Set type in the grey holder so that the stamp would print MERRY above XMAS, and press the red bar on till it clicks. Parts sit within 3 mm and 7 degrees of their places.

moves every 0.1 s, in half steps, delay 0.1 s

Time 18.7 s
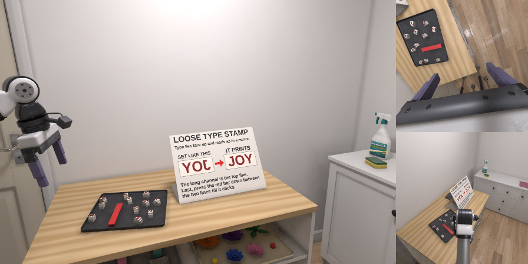C514 R398567413510599513508512401110e331555358

hold
R500496500
R500484500e500484500
R500468500e500468500
R500454500e500454500
R500446500e500448502
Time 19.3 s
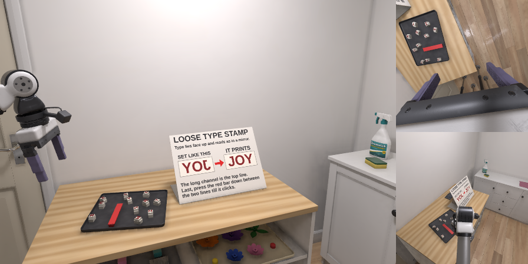C514 R398562413510599513508512401110e331552358

R500448500e500452502
R500458500e500460500
R500460500e500462500
R500464500e500462500
R500464500e500464500
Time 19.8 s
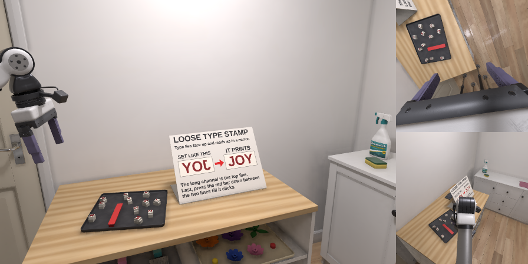C514 R398551413510599513508512401110e331540358

R500464500e500464500
R500464500e500464500
R500466500e500464500
R500472500e500470498
Re499480496
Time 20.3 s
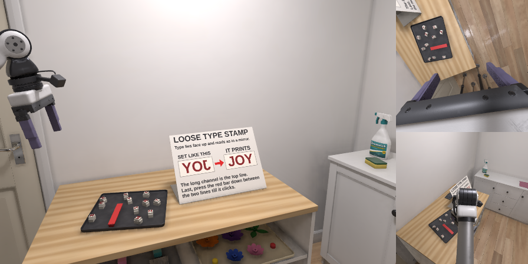C514 R398541413510599513508512401110e331531358

hold
hold
hold
hold
hold
B499499501
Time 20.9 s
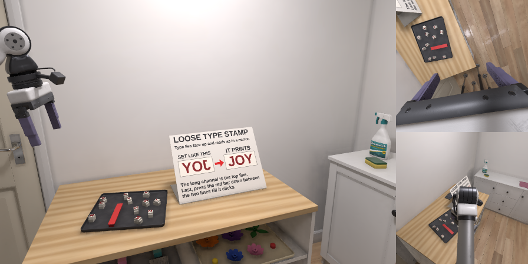C514 R398540413510599513508512401110e331528357

B499496504
B497493508
B496490511
B495488514
B494485517
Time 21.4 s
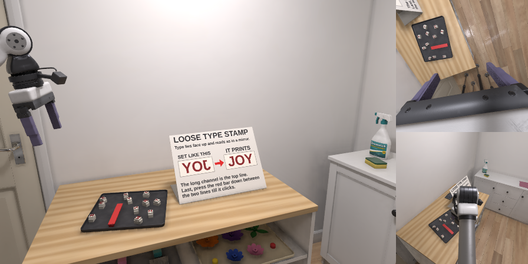C514 R398540413510599513510512401110e332528356

B493482521
B491479524
B490476527
B490473530
B489471533
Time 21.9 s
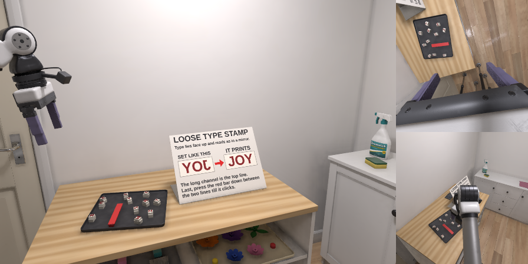C514 R399540414509599514518512402110e338528353

B488469535
B487467538
B487464540
B486462543
B485460545
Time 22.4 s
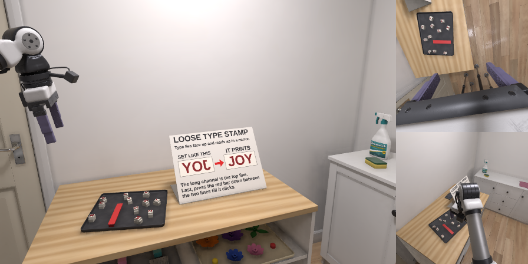C514 R401540417507599515531512406110e348528348

B484459547
B484457548
B484456549
B484454551
B483453553
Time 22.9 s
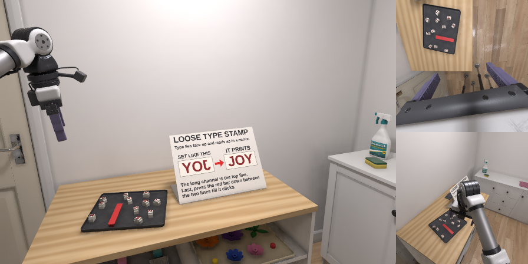C514 R404540420504599516547512413110e363528343

B482452554
B482452554
B482452554
B482451555
B482451555
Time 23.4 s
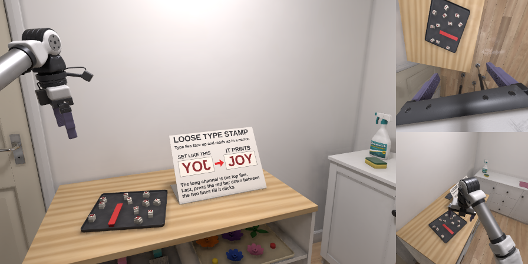C514 R405540424501599517563512423110e380528341

B483451555
B483451555
B482451555
B482452554
B483453553
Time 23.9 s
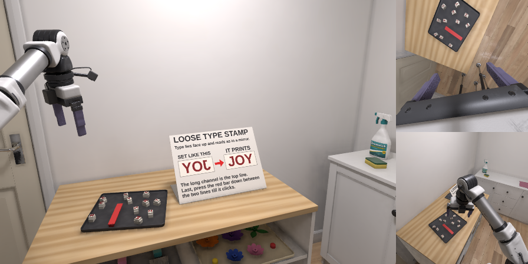C514 R406540429498599516577512437110e398528342

B483454552
B483455550
B484457549
B485458547
B485460546
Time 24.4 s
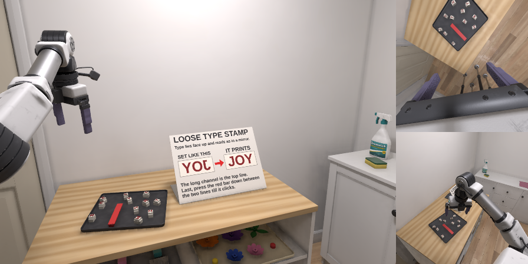C514 R406540433495599516587512452110e414528346

B485461543
B486463541
B487465539
B488468537
B489471534
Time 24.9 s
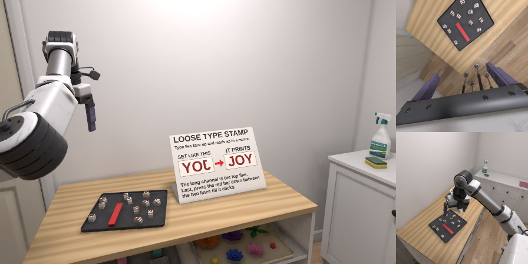C514 R406540437493599515593512466110e427528352

B489473531
B490475528
B491478525
B492481522
B493483519
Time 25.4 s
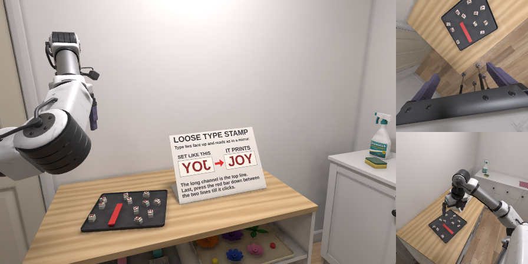C514 R405540439491599514596512476110e435528357

B495486516
B496489512
B497492509
B498495506
hold
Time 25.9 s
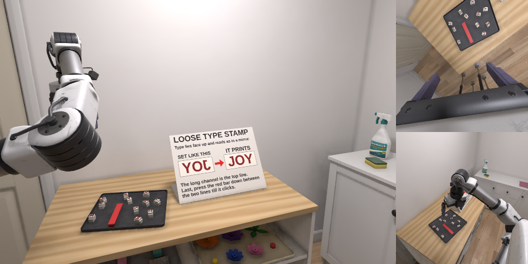C514 R404540440490599514597512481110e439528360

hold
hold
hold
B500498500
B500495500
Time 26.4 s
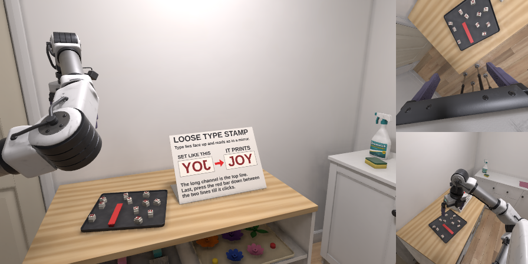C514 R404540440490599514597512481110e439528361

B500493500
B500491500
B501489500
B501486500
B501484500
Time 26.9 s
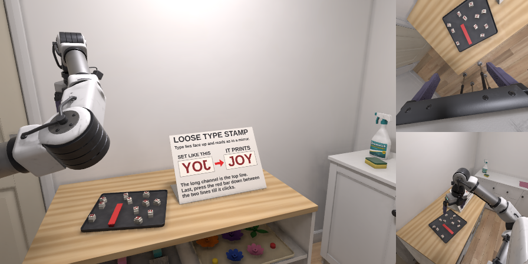C514 R408540442490599514597512481110e442528362

B501482500
B501481500
B501479500
B501476500
B502474500
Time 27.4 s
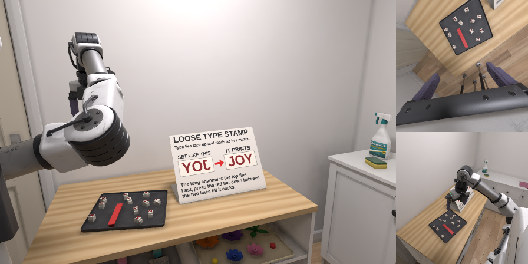C514 R418540445490599514597512481110e451528365

B502472500
B502470499
B501468499
B502467500
B502466500
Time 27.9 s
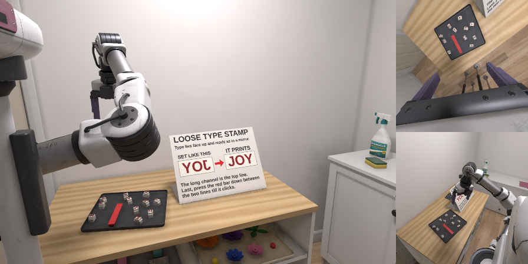C514 R432540450490599514597512481110e465528370

B502464500
B502462499
B502460500
B502459499
B502458500
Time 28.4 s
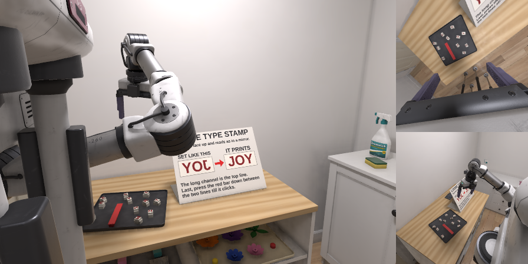C514 R449540456490599514597512480110e483528376

B503457499
B503456500
B503455500
B502454500
B502453499
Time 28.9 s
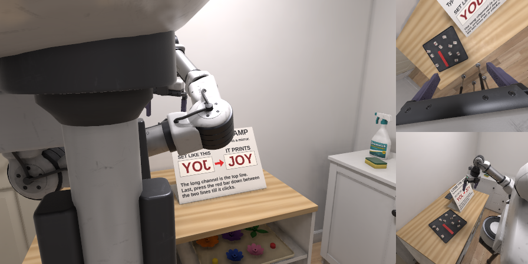C514 R472540465490599514597512480110e504528384

B502453499
B503452499
B503452500
B503451500
B503451500
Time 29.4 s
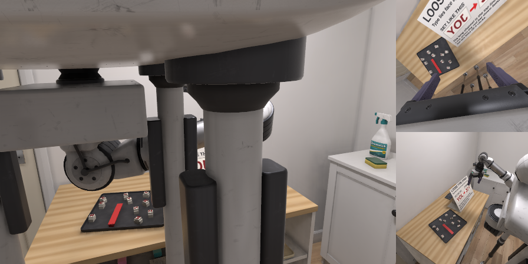C514 R496540473490599514597512480110e528528392

B503451499
B503451499
B502451499
B502451500
B503452500
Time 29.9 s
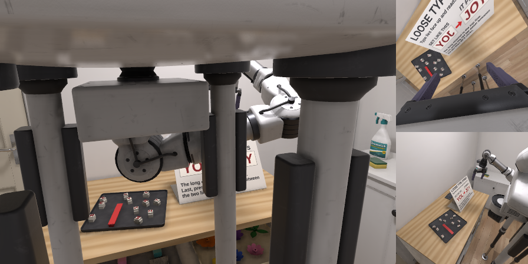C514 R517540480490599514597512480110e552528400

B503452500
B503453499
B502453499
B502454499
B502454500
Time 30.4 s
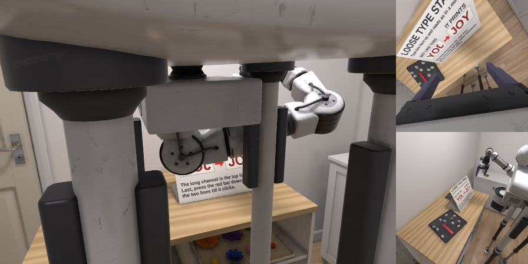C514 R543540489490599514597512480110e575528409

B503456500
B503457500
B503458499
B502459499
B502460500
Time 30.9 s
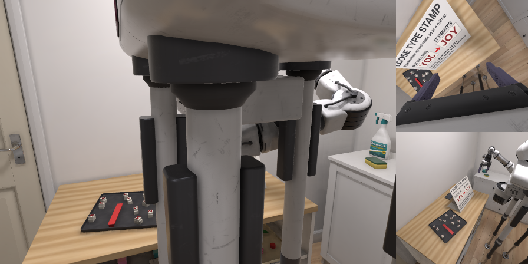C514 R565540497491599514597512480110e597528416

B502461500
B502463500
B502465499
B502466500
B502468500
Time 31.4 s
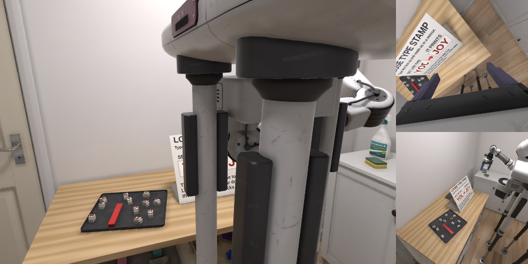C514 R583540503490599514597512479110e615528422

B502470500
B501472499
B501473500
B501475500
B502477500
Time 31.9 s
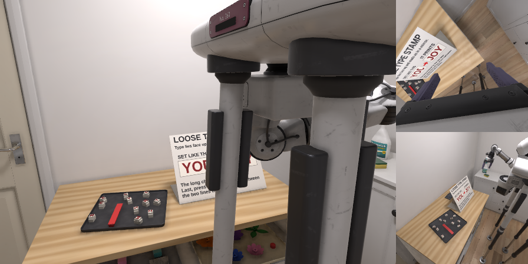C514 R597540508490599514597512480110e630528427

B501480499
B501482500
B501484500
B501486500
B501488500
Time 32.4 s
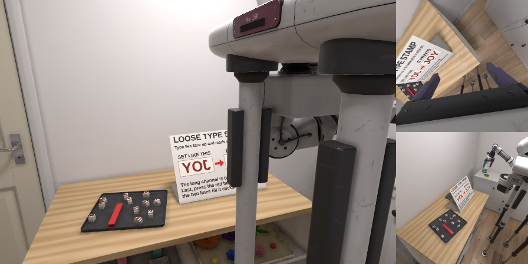C514 R607540511490599514597512479110e640528431

B500490500
B500493500
B500495500
hold
hold
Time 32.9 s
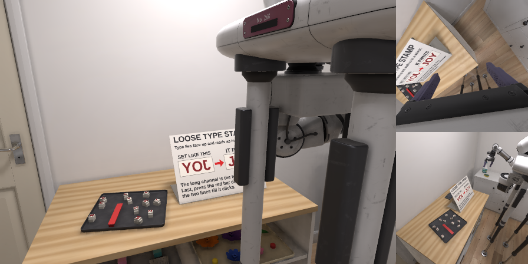C514 R611540512491599514597512479110e644528432

hold
hold
B500502501
B502509503
B503517505
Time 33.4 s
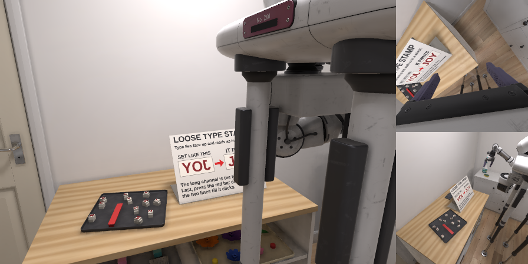C514 R610540512490599514597512480110e644528432

B504519506
B502514504
hold
hold
hold
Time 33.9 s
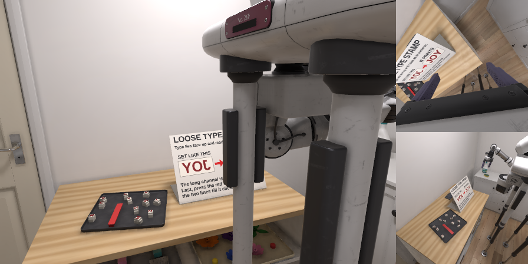C514 R601540512490599514597512481110e636528433

hold
hold
hold
hold
hold
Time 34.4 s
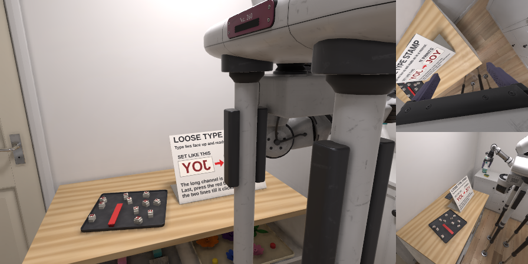C514 R602540512490599514597512481110e637528433

R497502505
R490502512
R483504519498498500500
R477508527498498502500
R470510534496498503500
R461512542496498503500
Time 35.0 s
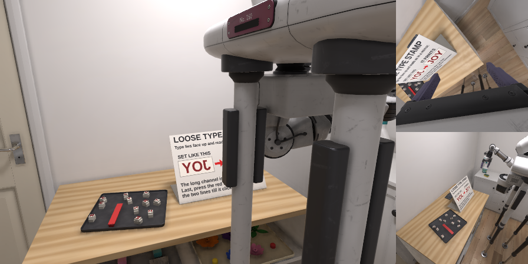C514 R599541516490599513597513482110e636527437

R450514548496496501500e487498561
R443518554496496501500
R434520557496496501500
R426522559496498501500
R414524561496496501500
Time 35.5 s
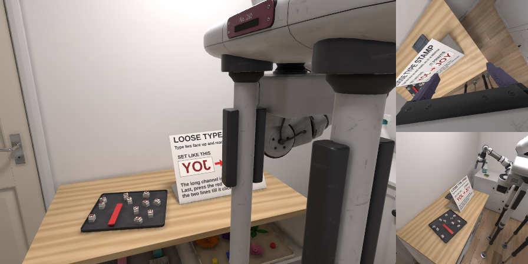C514 R586545529488599508598513484110e632526453

R406526563496496501500
R396528561496496499500
R387530556496496499500
R378532552495496497500
R373534549497496496500
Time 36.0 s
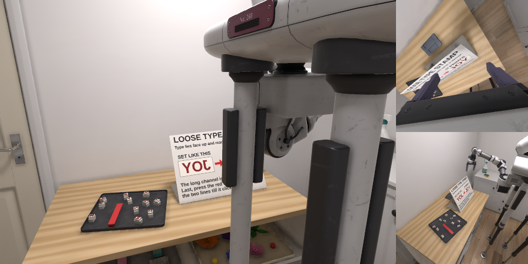C514 R561552544488599503598512487110e620523475

R365534542499496496500
R360536535499496494500
R354536526501496494500
R351536518503496493500
R349534510503496493500e388490556
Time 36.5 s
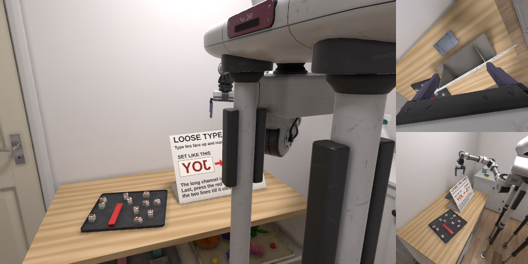C514 R526561554493600500599507490110e597522497

R352532502505496493500e383484547
R352530494507496495500e385486536
R355528485509496494500e383490528
R357528478509496496500e384490520
R361524474511496496500e386488510
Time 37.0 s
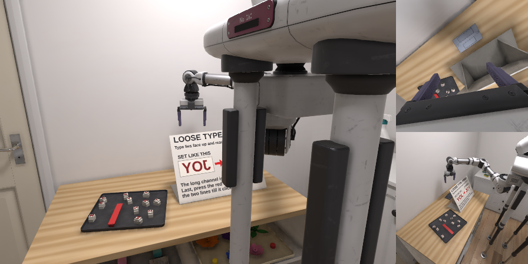C514 R488570555500600504600500494110e566519509

R368520468511496496500e387492503
R375518463512496498500e393492496
R382516459512496500500e402490488
R388510456513496502500e409488483
R396508455513494502500e415490480
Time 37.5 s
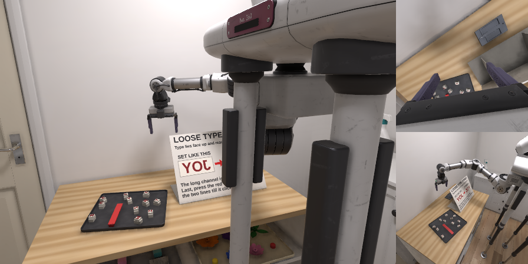C514 R457575547503599512600497497110e538517509

R406506455513494502500e423492478
R416506457511496502500e430494477
R425502459511496502500e436494476
R434500462509496502500e445496476
R442500464509498502500e453496478
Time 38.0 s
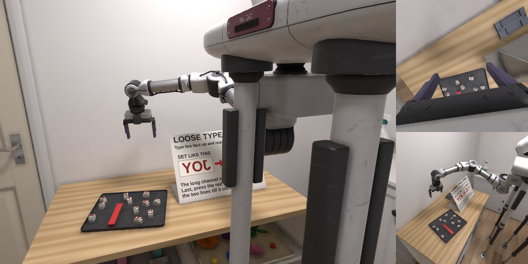C514 R430577535502597523600498501110e518515504

R454500470507498503500e462496481
R463500475505498503500e470496483
R472500481502498502500
R484500489502498502500
R493500495
